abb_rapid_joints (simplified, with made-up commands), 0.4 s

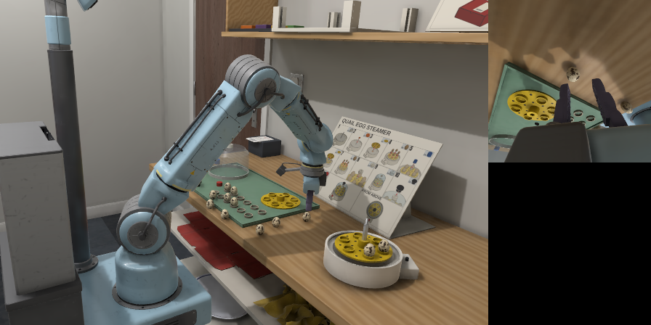R joints 24 32 32 103 -37 60 42, 556 -14 63, 0 0 -100, -66 -75 0, 32. Torso joints 438. Base. Camera -207 -810 514, 53 80 -30, 84 -54 4
MoveAbsJ [24.5,31.7,31.9,102.7,-36.8,60.5,41.6], v10, fine, tool0;
g_MoveTo 31.5;
Set_torso [438.5];
Set_base [0.0,0.0,0.0];

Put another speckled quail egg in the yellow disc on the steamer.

MoveAbsJ [23.9,32.4,32.7,102.5,-37.5,60.1,42.1], v30, fine, tool0;
